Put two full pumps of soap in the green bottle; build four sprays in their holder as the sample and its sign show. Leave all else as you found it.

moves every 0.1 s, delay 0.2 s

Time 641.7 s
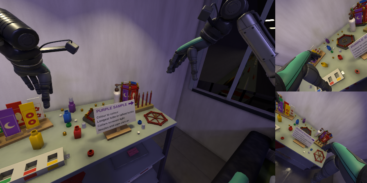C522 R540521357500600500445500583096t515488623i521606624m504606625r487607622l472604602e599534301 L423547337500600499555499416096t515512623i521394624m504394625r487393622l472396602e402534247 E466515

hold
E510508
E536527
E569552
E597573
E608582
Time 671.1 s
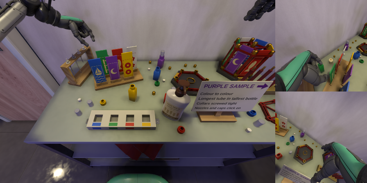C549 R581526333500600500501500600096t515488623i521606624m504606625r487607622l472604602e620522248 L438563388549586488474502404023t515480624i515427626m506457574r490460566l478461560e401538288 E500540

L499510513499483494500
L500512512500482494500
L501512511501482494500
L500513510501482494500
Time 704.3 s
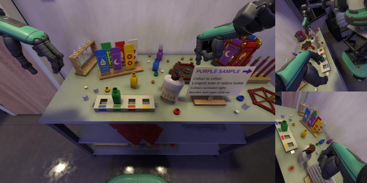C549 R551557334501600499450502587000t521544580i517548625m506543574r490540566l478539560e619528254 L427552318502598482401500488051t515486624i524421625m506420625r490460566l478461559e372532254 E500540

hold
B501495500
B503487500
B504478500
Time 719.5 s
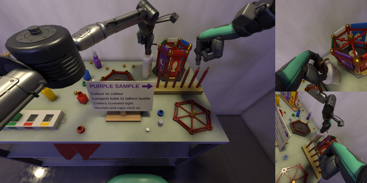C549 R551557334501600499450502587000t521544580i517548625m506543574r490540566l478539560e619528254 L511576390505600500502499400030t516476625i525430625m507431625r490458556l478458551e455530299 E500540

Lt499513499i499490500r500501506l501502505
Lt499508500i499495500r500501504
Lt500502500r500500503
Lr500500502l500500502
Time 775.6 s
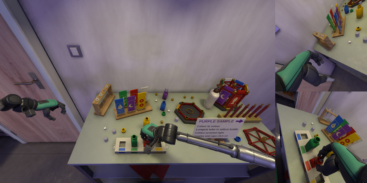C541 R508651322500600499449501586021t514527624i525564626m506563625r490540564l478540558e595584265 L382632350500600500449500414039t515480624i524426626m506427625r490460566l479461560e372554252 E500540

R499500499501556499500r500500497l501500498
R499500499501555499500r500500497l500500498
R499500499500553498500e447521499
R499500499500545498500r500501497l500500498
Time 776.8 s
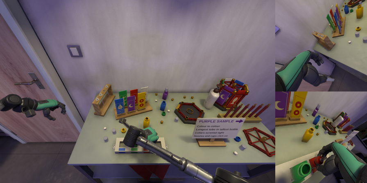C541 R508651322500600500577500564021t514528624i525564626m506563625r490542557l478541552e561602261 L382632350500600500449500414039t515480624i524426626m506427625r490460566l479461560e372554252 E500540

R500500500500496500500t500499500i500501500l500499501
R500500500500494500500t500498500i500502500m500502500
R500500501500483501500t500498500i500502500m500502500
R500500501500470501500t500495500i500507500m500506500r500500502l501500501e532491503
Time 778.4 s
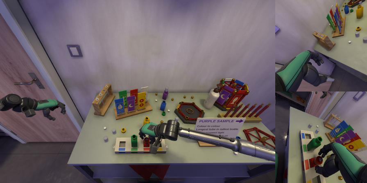C541 R508651322500600500424500565036t515521624i524573626m506572625r490540565l478539559e598576270 L382632350500600500449500414039t515480624i524426626m506427625r490460566l479461560e372554252 E500540

R500500498t500503500i500495499m500497500
R499500497t500505500i500493499m500495500
R499500498500501500500
R500500499500503500500t500504500i500495500m500495500
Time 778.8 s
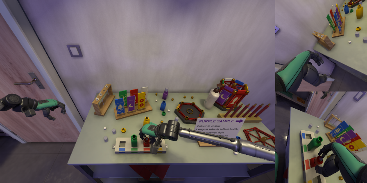C541 R508651322500600500424500565033t515522624i524570625m506570625r490540566l478539559e599576270 L382631350500600500449500414039t515480624i524426626m506427625r490460566l479461560e372554252 E500540

R500500500500504500500t500504500i500496500m500495500
R500500500500506500500t500501500i500501500m500495500
R500500499500516500500t500503499i500499499m500499499
R500500499500529500500t501511497i499495499m500496498r500501498l501500499
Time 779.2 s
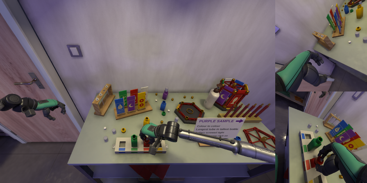C541 R508651322500600500428500569024t515526625i524565625m506565626r490540566l478539559e598578269 L382632350500600500449500414039t515480624i524426626m506427625r490460566l479461560e372554252 E500540

R500501499500542499500t502519495i499491498m500492496r500500497l501500497e482527486
R499501499500551499500t503519494i498491498m500490496
R499500500501555499500t503519495i498490497m500489496r500500497
R500500500501556499500r500500497l500500498e455531494
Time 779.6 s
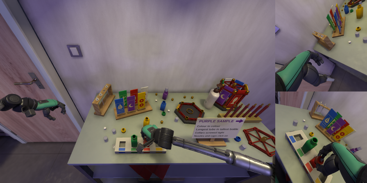C541 R508651322500600499476501597021t515529624i524565625m506565625r491540564l479539557e591588263 L382632350500600500449500414039t515480624i524426626m506427625r490460566l479461560e372554252 E500540

R500500499501556499500l501500498
R500500498500553499500r500500497l501501498
R499500498500545499500l500501498e453515501
R499500498500534498500r499500497l500500498
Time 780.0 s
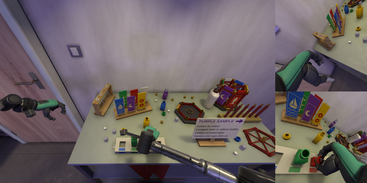C541 R508651322499600500553501585021t515528624i524565625m506564625r491540561l479540555e571600261 L382632350500600500449500414039t515480624i524426626m506427625r490460566l479461560e372554252 E500540

R500500499500519499500l500500498
hold
Rr500501498l500501498
hold
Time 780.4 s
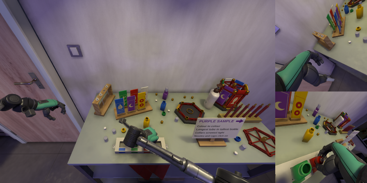C541 R508651322499600500577500564021t516528624i524565625m506564625r490540558l479540552e562602261 L382632350500600500449500414039t515480624i524426626m506427625r490460566l479461560e372554252 E500540

Rt501518494m499491496r500501499
R500500500499499499500t500509498i499495499m500495499
R500500500499498500500t500499500i500501500m501500500r500499501l500499501
R500500500500497500500m501501500
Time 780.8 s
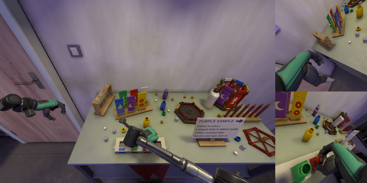C541 R508651322500600500577500564021t516528624i524565625m506564625r490541557l478541551e562602261 L382632350500600500449500414039t515480624i524426626m506427625r490460566l479461560e372554252 E500540

R500501500500496500500t500499500i500502500m500502500
R500500500500488500500t500498500i500502500m500502500
R500500500500475501500t500497500i500503500m500503500
R501500501500462501500t500495500i500506500m500506500r500500503l500500503e540488501
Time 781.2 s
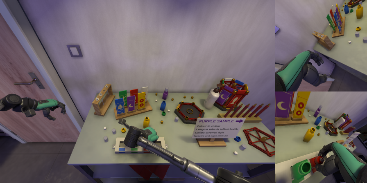C541 R508651322500600499570500571026t516526624i524567625m506567626r490539558l478540552e564602261 L382632350500600500449500414039t515480624i524426626m506427625r490460566l479461560e372554252 E500540

R501499502500453501500i500505500
R501499501500448501500t499498500i500502500m500503500r500501505e551475504
R501499501500445501500r500501504l501499504
R501500501500445501500l501499504
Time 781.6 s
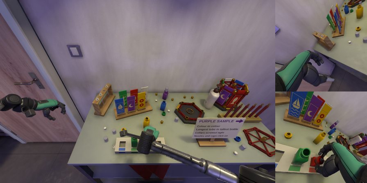C541 R508651322500600500513500599036t516522624i524573625m506572626r490540561l478540555e582595262 L382632350500600500449500414039t515480624i524426626m506427625r490460566l479461560e372554252 E500540

R500499501499445501500r500500502l501499504e534464513
R500498501499452501500r500500502
R500498502500462502500r500500502l500500501
R500499502500476502500
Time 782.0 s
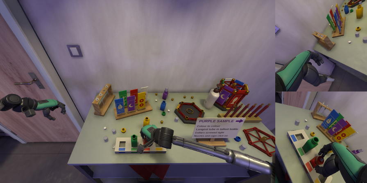C541 R508651322501600499440501580035t515522624i524572625m507572626r490540565l479539559e597581267 L382632350500600500449500414039t515480624i524426626m506427625r490460566l479461560e372554252 E500540

R500499501500490501500
hold
hold
R500499500t500501500m500499500
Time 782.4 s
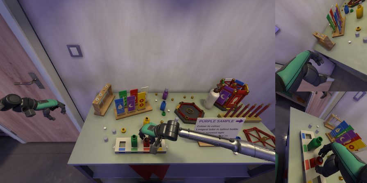C541 R508651322500600500424500565035t515522624i524572625m507572626r490540566l479539560e598577270 L382632350500600500449500414039t515480624i524426626m506427625r490460566l479461560e372554252 E500540

R501499499t500505500i500495500m500494500
hold
R500500499500501500500t500505500i500495500m500494500
R500500499500503500500t500504500i500495500m500494500
R500500499500504500500t500499500i500495500m500497500
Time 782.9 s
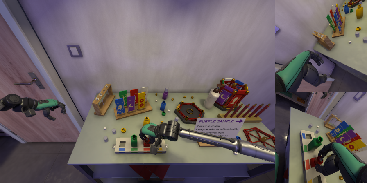C541 R508651322500600500425500566026t515526624i524567625m507567626r490540566l479539560e599577269 L382632350500600500449500414039t515480624i524426626m506427625r490460566l479461560e372554252 E500540

R500500500500506500500t500501500i500499500m500498499
R500501499500516500500t501510498i499497499m499496498r500500499l500500499
R500501499500529500500t502518495i499495498m499493497r500500497l501500497e491519488
R500501499500542499500i499494498
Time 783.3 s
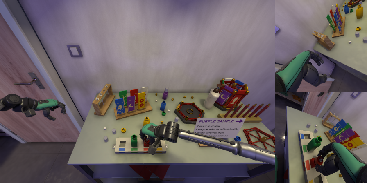C541 R508651322500600500434500575024t514526625i524565626m506565626r490540566l479539559e598579267 L382632350500600500449500414039t515480624i524426626m506427625r490460566l479461560e372554252 E500540

R500500500500551499500t503516495i499492497m500491496r500500497
R500500500501555499500t503517495i498491497m500490496r500500497l501500497e462533490
R500500499501555499500t503518495i498490497
R499500499501555499500r500500497
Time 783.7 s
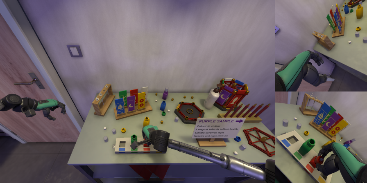C541 R508651322499600499497501600021t515529624i524565625m506565625r490540562l479539556e587592262 L382632350500600500449500414039t515480624i524426626m506427625r490460566l479461560e372554252 E500540

R499500499500554499500r500500497l500500498e446522499
R500500499500545499500
R500500499500534498500
R500500499500519499500t502518494r499501498l500501499
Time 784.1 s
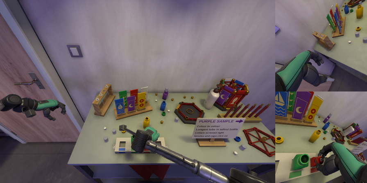C541 R508651322499600500566501576021t515529624i524565625m506564625r491540559l479539553e567601261 L382632350500600500449500414039t515480624i524426626m506427625r490460566l479461560e373554252 E500540

Rt502515495i499492498m500492497l500501499
Rt501512497i499494499m500493498
Rr500501499l500501499
Rt501509498i499495499m500495498
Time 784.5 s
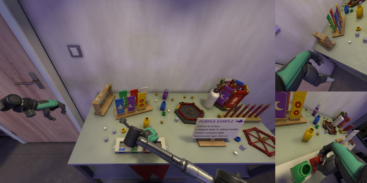C541 R508651322499600500577500563021t515528624i524565625m506565625r490541557l479540552e562602261 L382632350500600500449500414039t515480624i524426626m506427625r490460566l479461560e372554252 E500540

R500500499499499500500t500503499i500498499m500498499
R500500499499497500500t500500499i500501500m500500499r500499500l500499501
R500500500500496500500t500499500m500501500
R500500500500494500500t500499500i500502500m500502500
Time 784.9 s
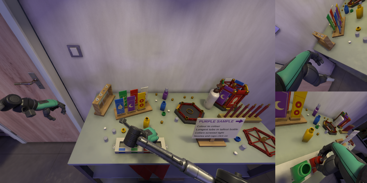C541 R508651322499600499576501565023t515527624i524566625m506565625r490541557l478541552e562602261 L382632350500600500449500414039t515480624i524426626m506427625r490460566l479461560e372554252 E500540

R500500501500483500500t500498500i500503500m500503500
R500500501500470500500t500495500i500506500m500506500r500500501l501500501e532492502
R501499501500458501500t500496500r500500504l501500503
R501499501500450501500i500502500r500500507
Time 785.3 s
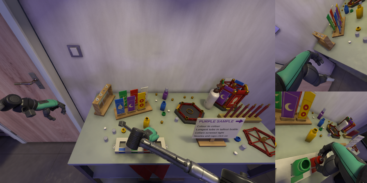C541 R508652322500600499557500582030t515525624i524569625m506569625r490540557l478540552e569601261 L382632350500600500449500414039t515480624i524426626m506427625r490460566l479461560e373554252 E500540

R501499501500447501500e550473504
R501499501500446501500r500500504l500500503
R500499501500445501500r500500502l500500503
R500499501500447501500r500500502e530464515
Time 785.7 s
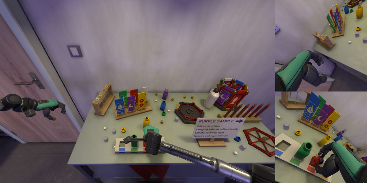C541 R508652322501600500485501599035t515522624i524572625m506572625r490540564l479540556e589590263 L382632350500600500449500414039t515480624i524426626m506427625r490460566l479461560e372554252 E500540

R500498502500456502500l500500502
R501498502499467502500
R500499502500481501500
hold
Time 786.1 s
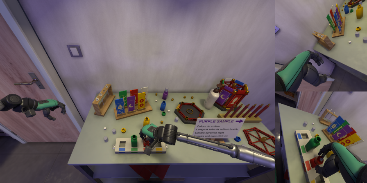C541 R508652322500600500432500573035t515522624i524572625m506572625r490540566l478539559e597580267 L382632350500600500449500414039t515480624i524426626m506427625r490460566l479461560e372554252 E500540

R500499500
hold
hold
hold
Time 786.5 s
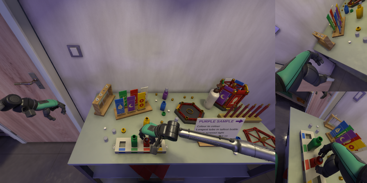C541 R508651323500600500424500565035t515522624i524572625m506572625r490540566l478539559e598576270 L382632350500600500449500414039t515480624i524426626m506427625r490460566l479461560e372554252 E500540

R499500499499500500500t500504500i500495500m500495500
R499501498
R499501498499501499500i500495500m500495500
R500500499500503499500t500503500i500495500m500495500
R500499500500504500500t500503500i500495500m500495500
R500500500500506500500t500499500i500494500m500494500
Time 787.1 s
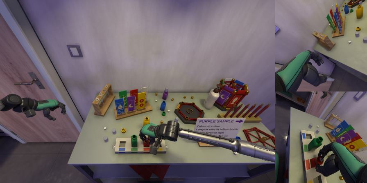C541 R508652322500600499425501566026t515525624i524567625m506567625r490540566l478539559e598577270 L382632350500600500449500414039t515480624i524426626m506427625r490460566l479461560e372554252 E500540

R500500500500517500500t501504499i499498499m500498499
R500501499500530500500t501512497i499496498m500496497r500501498l501500499
R500501499501542499500t503521494i498494497m499493496r500500497l501500497
R500500499501550499500i498492497m499491496e472532488
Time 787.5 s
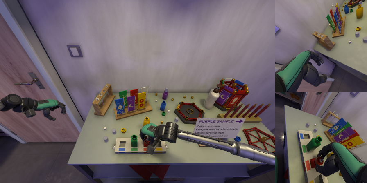C541 R508652322500600499439501579024t514525624i524563625m506564626r490540566l478539559e596582266 L382632350500600500449500414039t515480624i524426626m506427625r490460566l479461560e372554252 E500540

R500500499501555499500t503518495i498491497r500500497
R499500500501553499500i499490497r500500497l500500498
R499500499501540499500l500500498
R500500499500527499500r500500497l500501498
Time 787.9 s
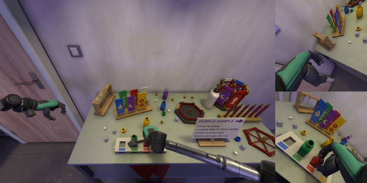C541 R508652322499600499507501600021t514528624i523564625m506565625r490540562l479539556e582595261 L382632350500600500449500414039t515480624i524426626m506427625r490460566l479461560e372554252 E500540

R501500499500520499500e480507502
R500500499500518499500r500501497l500501498
R500500499500518499500
R500500499500519499500
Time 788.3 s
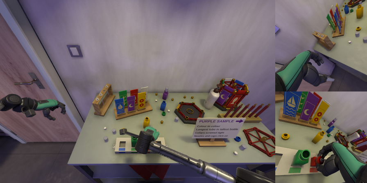C541 R508652322500600500545501589021t514528624i524564625m506565625r491540559l479540554e572599261 L382632350500600500449500414039t515480624i524426626m506427625r490460566l479461560e372554252 E500540

R500500499500523499500r499501499l500501498
R500500499500525499500
R500500499500517500500
Rr500501499
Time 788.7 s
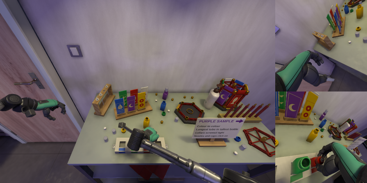C541 R508652322500600500571500571021t514528624i525564625m506565625r490541557l478541552e562602261 L382632350500600500449500414039t515480624i524426626m506427625r490460566l479461560e372554252 E500540

hold
hold
R500500500500498500500t501509498i499495499m500495499
R500500500500497500500t499500500i500499500m500500501
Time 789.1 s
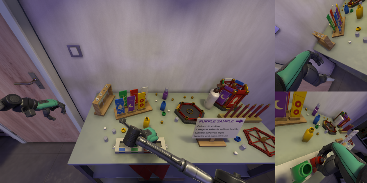C541 R508652322500600500578500563021t515528624i525564625m506564625r490542556l478542551e561603261 L382632350500600500449500414039t515480624i524426626m506427625r490460566l479461560e372554252 E500540

R500500500499496500500t500499500i500501500m500501500
R500500500499494500500t500499500i500502500m500502500e507497503
R500500500500483500500t500498500i500502500m500502499
R501500501500470500500t500497500i500503500m500503500
